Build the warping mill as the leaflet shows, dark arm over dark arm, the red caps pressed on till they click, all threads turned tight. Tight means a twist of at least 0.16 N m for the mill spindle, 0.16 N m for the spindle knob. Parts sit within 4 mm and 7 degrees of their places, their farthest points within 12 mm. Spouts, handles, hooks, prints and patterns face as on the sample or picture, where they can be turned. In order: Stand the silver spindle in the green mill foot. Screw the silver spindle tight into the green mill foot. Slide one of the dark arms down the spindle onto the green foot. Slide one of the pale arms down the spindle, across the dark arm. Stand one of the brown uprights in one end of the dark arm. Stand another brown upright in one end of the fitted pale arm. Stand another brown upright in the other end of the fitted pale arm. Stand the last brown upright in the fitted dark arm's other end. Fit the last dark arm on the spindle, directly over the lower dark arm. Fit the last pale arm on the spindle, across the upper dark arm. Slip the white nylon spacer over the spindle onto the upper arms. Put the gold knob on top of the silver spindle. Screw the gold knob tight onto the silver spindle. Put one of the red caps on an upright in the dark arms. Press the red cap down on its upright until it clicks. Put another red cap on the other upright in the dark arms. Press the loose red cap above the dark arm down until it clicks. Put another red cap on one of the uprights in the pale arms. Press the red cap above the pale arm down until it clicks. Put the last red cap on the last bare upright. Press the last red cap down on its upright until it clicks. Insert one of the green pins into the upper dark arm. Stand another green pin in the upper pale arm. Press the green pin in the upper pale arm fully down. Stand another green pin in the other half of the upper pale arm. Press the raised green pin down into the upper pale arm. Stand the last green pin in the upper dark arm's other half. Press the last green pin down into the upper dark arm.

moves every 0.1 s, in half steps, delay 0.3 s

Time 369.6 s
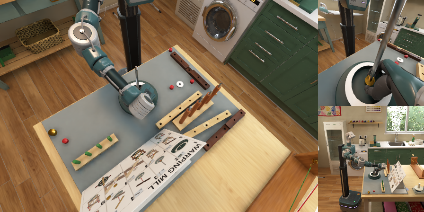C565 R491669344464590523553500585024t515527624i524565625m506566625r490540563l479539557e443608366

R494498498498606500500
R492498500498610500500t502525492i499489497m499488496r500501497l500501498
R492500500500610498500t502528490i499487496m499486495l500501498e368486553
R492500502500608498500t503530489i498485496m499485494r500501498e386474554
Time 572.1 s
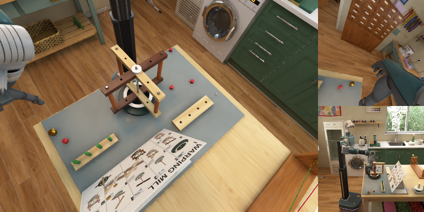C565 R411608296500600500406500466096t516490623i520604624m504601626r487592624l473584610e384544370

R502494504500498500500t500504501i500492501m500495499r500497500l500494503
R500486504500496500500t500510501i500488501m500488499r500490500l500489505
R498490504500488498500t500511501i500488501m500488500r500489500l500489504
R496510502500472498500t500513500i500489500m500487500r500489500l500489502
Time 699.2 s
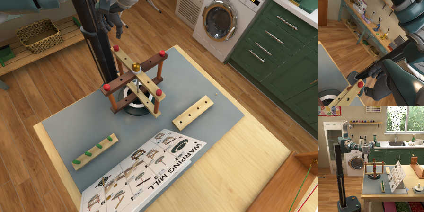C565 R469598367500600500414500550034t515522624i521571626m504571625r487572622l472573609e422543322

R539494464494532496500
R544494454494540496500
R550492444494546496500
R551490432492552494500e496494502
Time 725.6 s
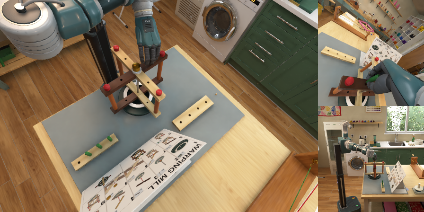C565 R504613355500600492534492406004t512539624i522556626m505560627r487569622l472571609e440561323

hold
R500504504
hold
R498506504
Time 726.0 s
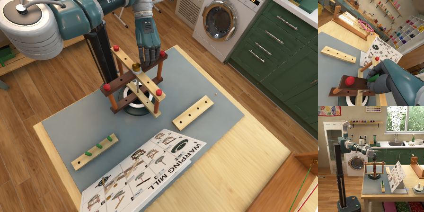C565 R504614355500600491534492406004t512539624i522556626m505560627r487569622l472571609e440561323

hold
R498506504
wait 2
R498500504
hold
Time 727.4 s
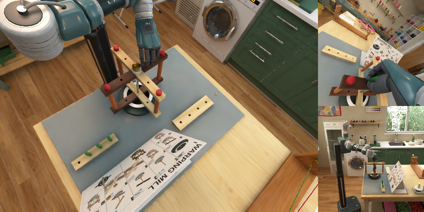C565 R504615356500600494534494406002t512540624i522555626m505559627r487569622l472571609e440561323

R498502506516500499500
R498502506510500500500
hold
hold
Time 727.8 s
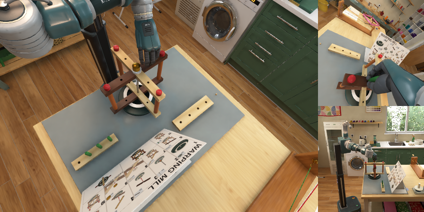C565 R504614357499600508534508406002t512540624i522555626m505559627r487569622l472571609e434560322

hold
R500498502
R500498502498500502500
R500500502
hold
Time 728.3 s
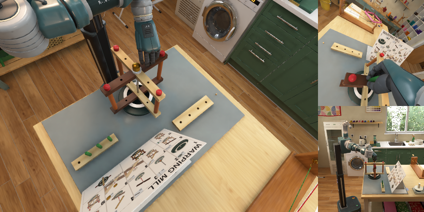C565 R504614357499599513534512407002t512540624i522555626m505559627r487569622l472571609e432559322

R500502504
R498502504
R498504504
hold
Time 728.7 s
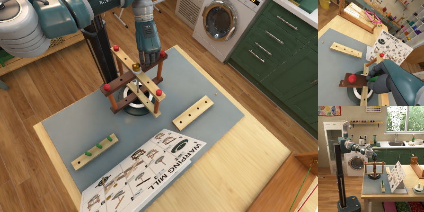C565 R504615357498599512534512407002t512540624i522555626m505559627r487569622l472571609e433559322

R500502502
R500504502
hold
R498502504
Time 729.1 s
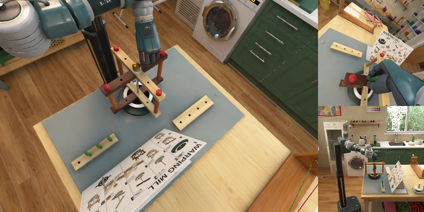C565 R504615357498599512534512407002t512540624i522555626m505559627r487569622l472571609e433560322

hold
hold
R498504504
hold
R498504504
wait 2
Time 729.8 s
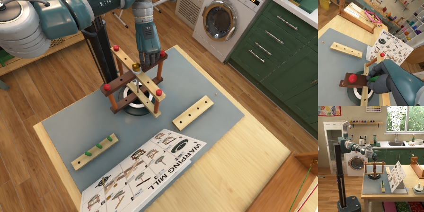C565 R504616357499599512534512407002t512540624i522555625m505559626r487569622l472571609e433560322

Rt498489500i500505500m500506500
hold
R498504504t499490499i499506500m501506499
Rt499495500i499505500m501508501
Rt500501500i500506500m501510502
Rt500503501i501507501m501508503
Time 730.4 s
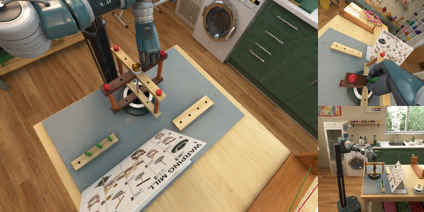C565 R504616357498599512534512407011t510533624i522557625m505560625r487569622l472571609e433560322

Ri503507502m500505503
Rt500502500i503502501m499501502
Ri502497501m499498502
Rt500501500i501494500m499496501
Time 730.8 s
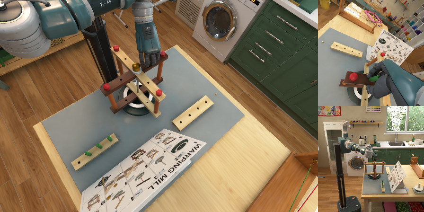C565 R504616357498599512534512407018t510530624i522563625m506565625r487569622l472571609e433560322

Ri499495500m499497501
Ri498496499m499501502
Ri497499500m500505503
Ri499501500m501506502
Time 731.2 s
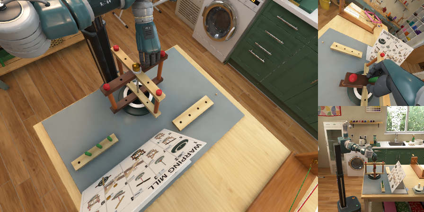C565 R504616357499599512534511407013t510532624i524560626m505561626r487569622l472571609e433560322

R496500506i501501500m500502500
R498496504t500499500i502501500m500500499r500501500l500501500
R500492504498500500500t500498500i502502500m500500499r500502500l500502500
R498488504492500498500t500497500i501503500m500501500r500503500l500503500
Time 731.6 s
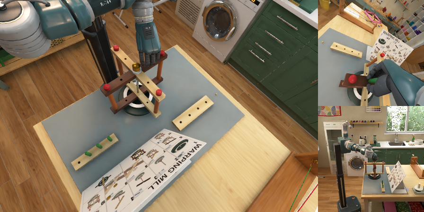C565 R504616357499599512534511407011t510533625i521558626m505560626r487569622l472571609e433560322

R498484508488500498500t500497500i500503500m500502500r500503500l500503500
R500480508486500501500t501495500i500507500m500505500r500505500l500506500
R500476508482500501500t503495500i499508500m499506500r500505500l500506500e528492501
R500474508478500501500t504496500i498506500r500503500l500503500e536488503
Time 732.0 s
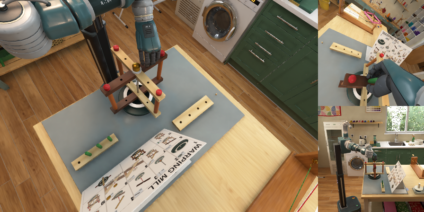C565 R504615357499600509534509406015t510531625i524560625m505562626r487571622l472573609e434560322

R500474508478500501500r500499500l500499500e538488505
R498478508480500501500t502500500r500497500l500497500e534478503
R498486506488500500500r500496500l500496500
Rt501500500r500495500l500495500
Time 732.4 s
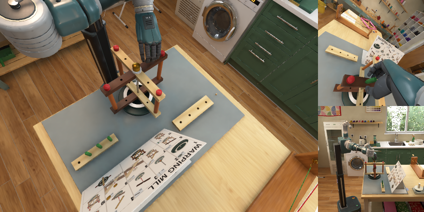C565 R504610358499600496534497406027t512526625i523568625m504568626r487576622l472579609e441559322

R498500502m500500499r500495500l500495500
Rr500497500
hold
hold
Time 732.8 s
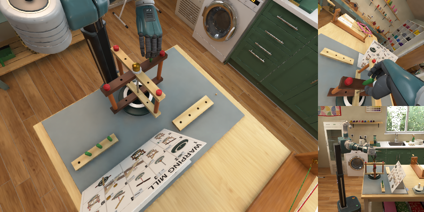C565 R504607358498599487534488407028t514525625i521568625m504568626r487572622l472574609e447556323

hold
R500500506
hold
hold
hold
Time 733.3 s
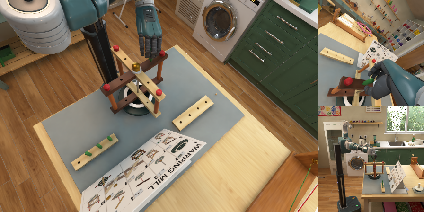C565 R504607358498599487534489407028t515525625i521568625m504568625r487569622l472571609e446556323

R496498500504500498500
R496496498508500496500
hold
hold
hold
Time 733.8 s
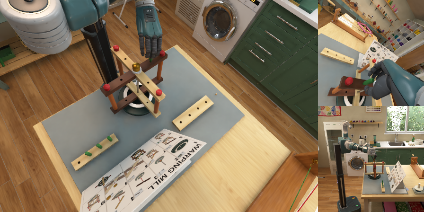C565 R504607358498599488534489406028t515525625i521568625m504568625r487569622l472571609e446556323

Rt501507500i500495501m500494501
Rt501512500i500495500
Rt501511500i500495500m500494501
Ri500495500m500493500
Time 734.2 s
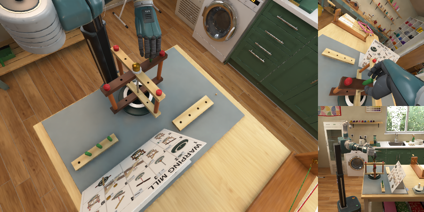C565 R504607357500600491534491406028t515525625i521568625m504568625r487569622l472571609e444556322

Ri500495500m500493499
Rt500502500i500495500
Rt500503499i500495499m500493498
Rt500506498m500491497
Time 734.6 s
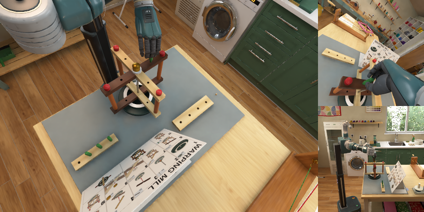C565 R504607357500600491534491406011t516536625i521562626m504561626r487569622l472571609e444556322

Rt500509497i499496499
Rt499511496i499495499m501491496
Rt499513495i499495499
Rt498515495i499494499
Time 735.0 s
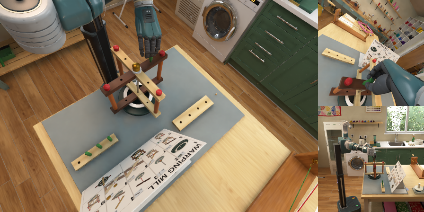C565 R504607357500600491534491406006t516535625i522557626m504556626r487569622l472571609e444556322

hold
R498498502504500498500
R498498498510500498500t496502499i501501499m500500499
R496500496512500500500t495504499i502504500
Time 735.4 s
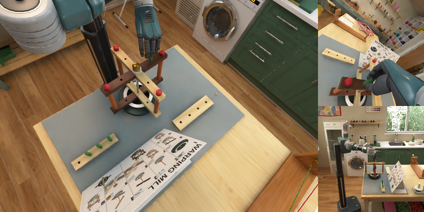C565 R504607357500600491534491406005t516536624i521556626m504556626r487569622l472571609e444556322

R498500496510500500500t495505499i502505500m501499498
R500502500506500500500t496507499i501500500m501497498
R500506502t497508498i499497499m501494497
R500508504t498509497i499496499m501491497
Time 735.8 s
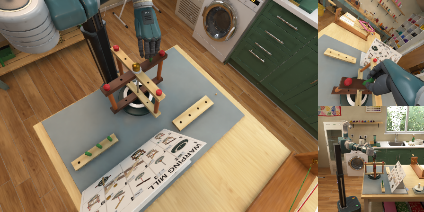C565 R504607357501600496534496406007t515536625i522558626m504558626r487569622l472571609e439555322

R498510504
R498512502
R498512502t499502498i499495499m499496499
R498510502t499504497i498495499m498494499
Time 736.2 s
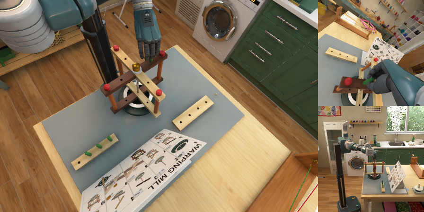C565 R504607356501600499534499406006t512538625i522559626m505558625r487569622l472571609e438555322

Ri498495499m499493499
Rt501509497i498494499m500493499
Rt504514497i499495499m501493498
Rt503512497i500496499m501495498
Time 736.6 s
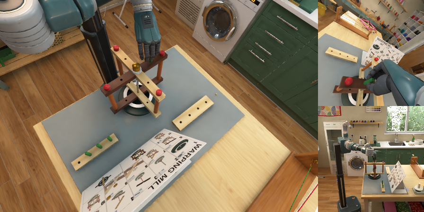C565 R504609356501600499534499406006t511535624i521556626m504557626r487569622l472571609e438556322

Rt501504499i501499499m500498499
R498502504t499499500i500500499m500501500r500501500l500501500
R498490504t499498500i500501500r500502500l500502500
R498472504t500497500i500502500m500502500r500503500l500503500
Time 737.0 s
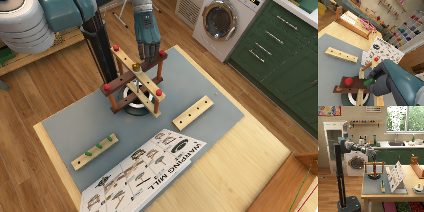C565 R504609356501600499534499406005t511535624i520556626m503556627r487569622l472571609e438556322

R498458504t500497499i500503500m500502499r500503500l500503500
R496456506498500502500t501494500i500507500m500507499r500505500l500506500e502474500
R494470510498500508500t502492500i500511500m501511499r500507500l500508500
R495486514497500514500t503494501r500504500l500505500
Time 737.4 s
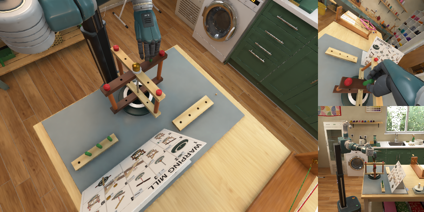C565 R504606356501600499534499406010t510533624i520557626m503558627r487571622l472573609e438555322

R493496518495500518500t503498501i501505500m501505500r500501500l501500500e536482503
R493500518495500518500t502500500r500497500l500497500
R493500516495500516500t502501500r500496500l500496500
R491504514497500516500r500495500l500496500e524468505
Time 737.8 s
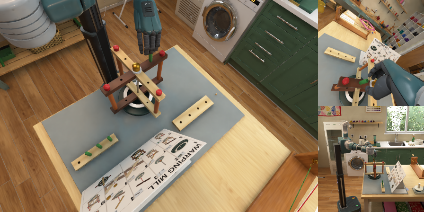C565 R503600358495600498534499406027t512525624i520567626m503568625r487577622l472581610e441551322

R492512510498500510500t501500500r500496500l500495500e516470505
R496522506r500496500l500495500e504488502
R498526504r500497500l500496500
R498528502e500504502
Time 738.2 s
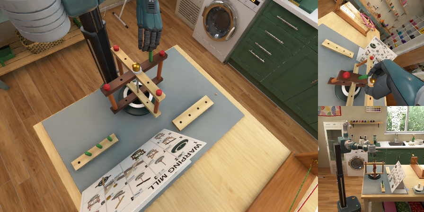C565 R501601360482598494534501406028t515526625i521569626m504569626r487573622l472576610e449546323

R498522500e498502502
Ri500505502e494502498
R496518502502500504500i501506502
Ri501508502
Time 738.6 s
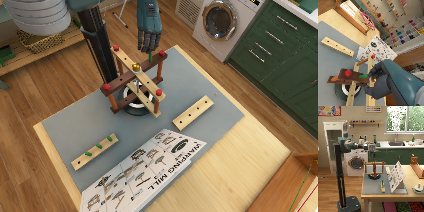C565 R501604361482598493534500406026t515526624i521564624m504569626r487569622l472571610e451544324

Ri501509503
R494522504i501510503
R494526504i501510503e498502500
Ri502510503
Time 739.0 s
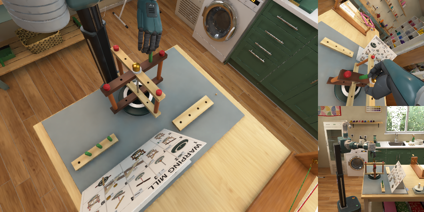C565 R501604360482598492534499406026t515526624i520564624m504569626r487569622l472571610e451543324

Ri502510503
Ri502510503
Ri502510503
R496524504
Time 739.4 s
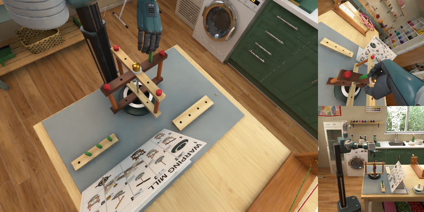C565 R501604360483598492533498406027t515526624i520566624m504569626r487569622l472571610e451542324

R496516504i502510502
R496502502e492488498
R496482502e490468500
R498462502e488458502
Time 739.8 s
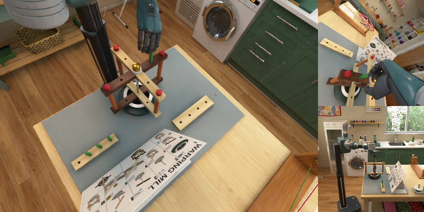C565 R501604360483598491534498406028t515526624i521568625m504569626r487569622l472571610e451542324

R498458506i499496499e488462502
R496466508i499492499e490468504
R498482506
Ri499496499
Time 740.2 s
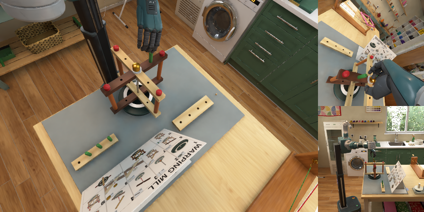C565 R501600360481598494534500406032t515526624i523577627m504569626r487569622l472571610e450537324

hold
hold
B500500499
B500500493
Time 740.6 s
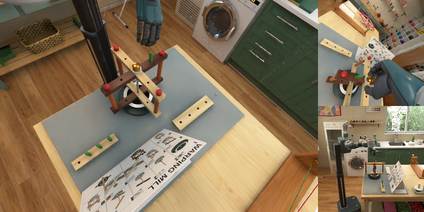C565 R500595360480598494534501406028t515526624i521569626m504569626r487569622l472571610e450532325

B500499482
B499497470
B498495458
B498495447
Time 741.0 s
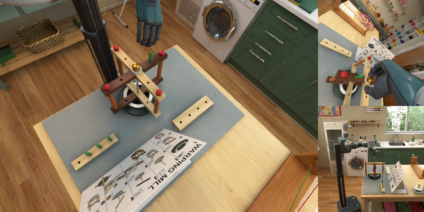C565 R500596360480598494533501406028t515526624i521568625m504569626r487569622l472571610e449532325

B498494438
B498494432
B498493428
B498493425
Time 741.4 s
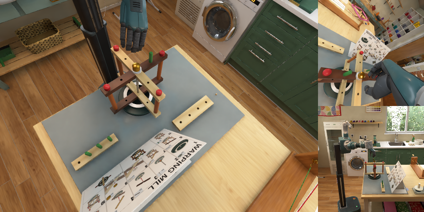C565 R487596352480598496522501402028t515526624i521568625m504569626r487569622l472571610e432532323

B498493423
B497493424
B497493428
B498494434
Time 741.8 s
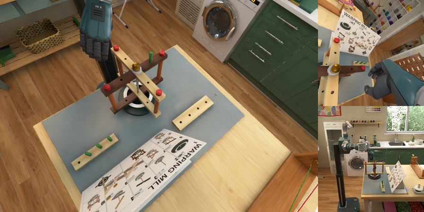C565 R463596341479598501500501400028t515526624i521568625m504569626r487569622l472571610e403532325

B498495442
B499495451
B499496461
B499497472
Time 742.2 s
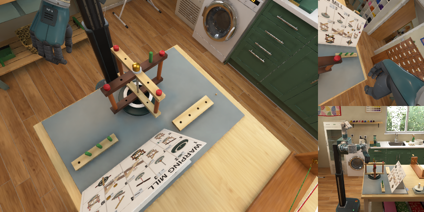C565 R435596336480598505478501402028t515526624i521568625m504569626r487569622l472571610e374532333

B499499485
hold
hold
hold
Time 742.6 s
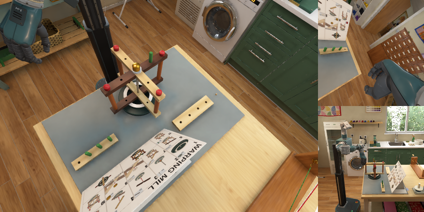C565 R420596335481598508466501406028t515526624i521568625m504569626r487569622l472571610e359532340

hold
hold
hold
hold
